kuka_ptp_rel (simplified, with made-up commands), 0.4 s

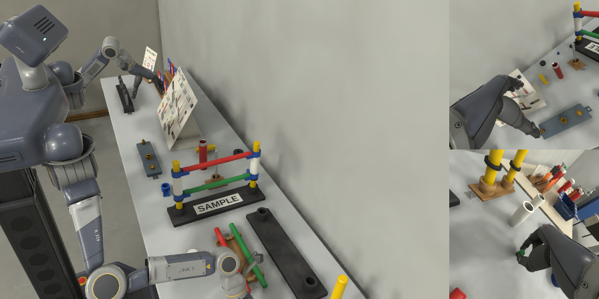R joints 79 49 -84 71 13 -71 77, 447 -561 26, 0 0 -100, 25 -97 0, 2, tips 16 35 124, 16 59 125, 6 45 63, -10 42 56, -22 42 51. L joints 88 70 -51 120 75 -99 19, 379 359 346, 0 0 -100, -100 0 0, 96, tips 15 12 123, 21 -106 124, 4 -106 125, -13 -107 122, -28 -104 102. Torso joints 601. Base. Camera 174 -972 1012, 32 74 -59, 93 -38 2

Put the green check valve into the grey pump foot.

R: PTP_REL {A1 10.59, A2 -0.45, A3 -4.60, A4 10.96, A5 1.02, A6 -0.44, A7 -6.26}
R: GRIP(0.0)
L: PTP_REL {A1 0.12, A2 -0.04, A3 0.07, A4 0.11, A5 0.08, A6 -0.04, A7 -0.03}
